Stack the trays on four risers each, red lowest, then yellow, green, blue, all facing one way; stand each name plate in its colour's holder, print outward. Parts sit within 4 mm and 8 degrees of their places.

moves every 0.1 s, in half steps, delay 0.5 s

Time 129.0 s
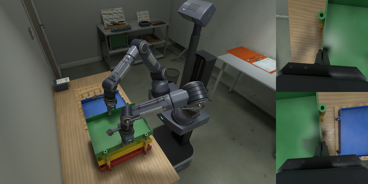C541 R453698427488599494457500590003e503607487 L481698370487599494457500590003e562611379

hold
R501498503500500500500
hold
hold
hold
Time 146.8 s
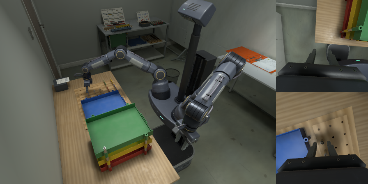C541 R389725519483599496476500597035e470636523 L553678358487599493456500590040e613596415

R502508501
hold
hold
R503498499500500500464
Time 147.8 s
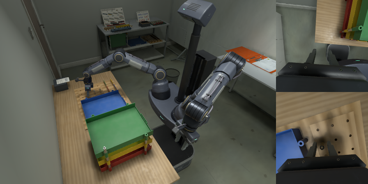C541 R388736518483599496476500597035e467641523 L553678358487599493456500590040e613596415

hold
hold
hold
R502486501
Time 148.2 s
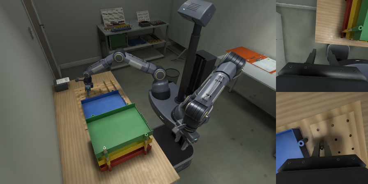C541 R388736518483599496476500597012e467641523 L553678358487599493456500590040e613596415

R503466499
R508444482
R517428457500496500500
R527424436500492500500
R533428423500492500500
R535432415500490500500
R536436411500490500500
R535442413500490500500
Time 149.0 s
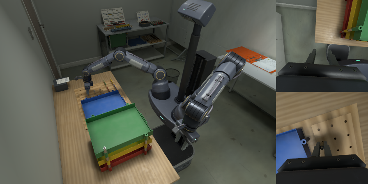C541 R389728516483598496475500597012e471634521 L553678358487599493456501590040e613596415

R537444409500490500500
R537444409500490500500
R537448409498490499500
R538448407498490499500
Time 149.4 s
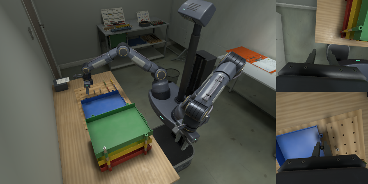C541 R396714499483598495469500595012e478624515 L553678358487599493456501590040e613596415

R538450407500490500500
R539452406500490500500
R539456406500490500500
R539456401500488500500
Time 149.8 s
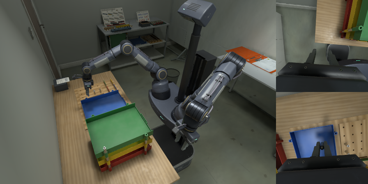C541 R404702480483598494462500593012e484617508 L553678358487599493456501590040e613596415

R539458406500490500500
R539462406500490500500
R540464404500490500500
R541470400498488499500
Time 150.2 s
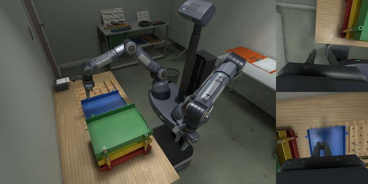C541 R412692460484598492455500590012e488615500 L553678358487599493456500590040e613596415

R541478400498488499500
R534492416500490500500
R525512441500494500500
R515518467
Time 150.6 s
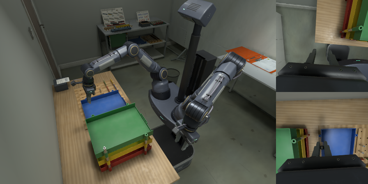C541 R419683439485598491449499586012e491616490 L553678358487599493456500590040e613596415

R506512487
hold
R501498503
hold
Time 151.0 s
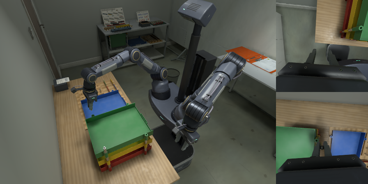C541 R427680420486599490442500582012e492620480 L553678358487599493456500590040e613596415

R501498503500498500500
R501500503
R500504504
R500508504
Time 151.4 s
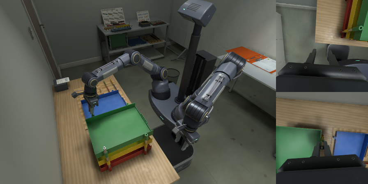C541 R428683417486599490442500581012e492621479 L553678358487599493456500590040e613596415

R500510504
R500510504
R501510503
R501510503
R503510503
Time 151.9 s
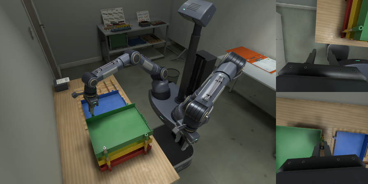C541 R428683417486599490441500581012e491621479 L553678358487599493456500590040e613596415

R503510503
hold
hold
hold
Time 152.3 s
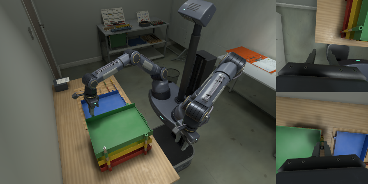C541 R428686417486599490441500581012e491621479 L553678358487599493456500590040e613596415

hold
hold
R500500504
hold
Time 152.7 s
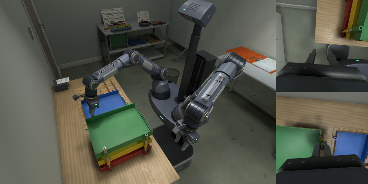C541 R428687417486599490441500581012e491621479 L553678358487599493456500590040e613596415

hold
hold
R501502503500500500523
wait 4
R501498503
hold
hold
R502484501
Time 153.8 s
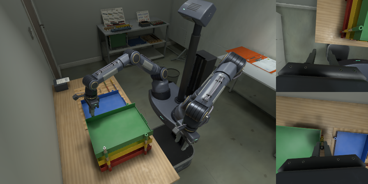C541 R428688417486599490441500581016e491621479 L553678358487599493456500590040e613596415

R502458501
R499438506
R499432517500502500500
R492448541500504500500
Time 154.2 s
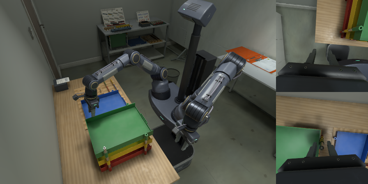C541 R428688418486599490441500581035e491621479 L553678358487599493456500590040e613596415

R483472571500508500500
R476498597500510500500
R477516604500510500500
R475526607500510500500
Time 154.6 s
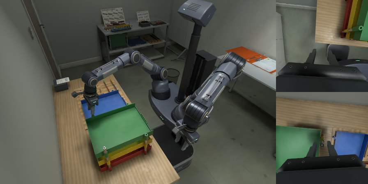C541 R428679418486599490441500581035e492620480 L553678358487599493456500590040e613596415

R477532604500510500500
R476538606500512500500
R477540604500512500500
R476542601500510500500
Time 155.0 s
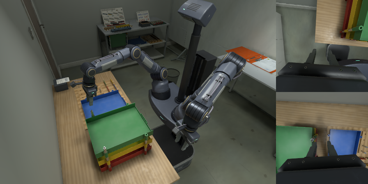C541 R424675433486599491446500584035e493613491 L553678358487599493456500590040e613596415

R477544599500510500500
R477544597500510500500
R477546597500510500500
R477548597500510500500
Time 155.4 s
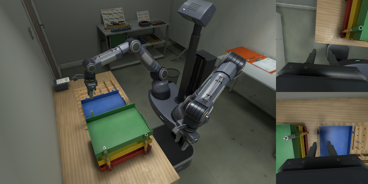C541 R419682455485599492453500588035e492610503 L553678358487599493456500590040e613596415

R478550596500510500500
R478550596501510503500
R479552594502510501500
R480552592500510500500
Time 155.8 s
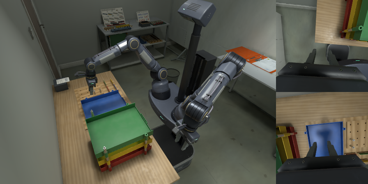C541 R413692476485599493459500591035e490611511 L553678358487599493456500590040e613596415

R478556591500510500500
R479560589500508500500
R480564588500508500500
R484560574499508502500
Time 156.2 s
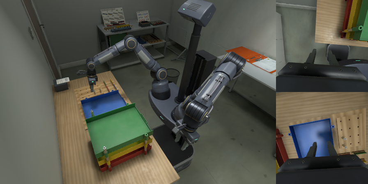C541 R408703496483598494466500594035e487614518 L553678358487599493456500590040e613596415

R489552552
R495536531502504501500
R499516511
hold
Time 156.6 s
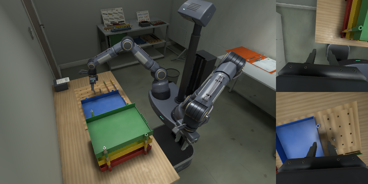C541 R403715515484599495472500596035e480621525 L553678358487599493456500590040e613596415

hold
hold
hold
hold
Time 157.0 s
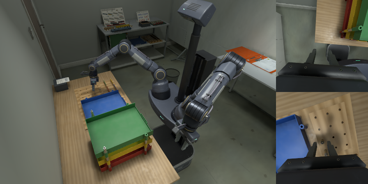C541 R401725525483599496476500597035e477626527 L553678358487599493456500590040e613596415

R501496498
hold
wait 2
R502520501
R502542501
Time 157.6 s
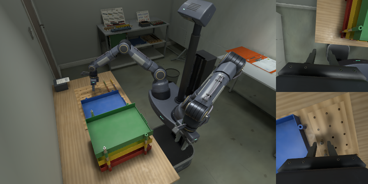C541 R401725525483598496476500597035e477626527 L553678358487599493456500590040e613596415

R502554501
R502548501
R503530499
hold
hold
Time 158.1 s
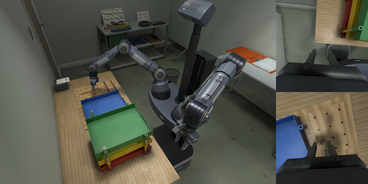C541 R401728525483599496476500597035e476628527 L553678358487599493456500590040e613596415

hold
R502498501500500500464
hold
hold
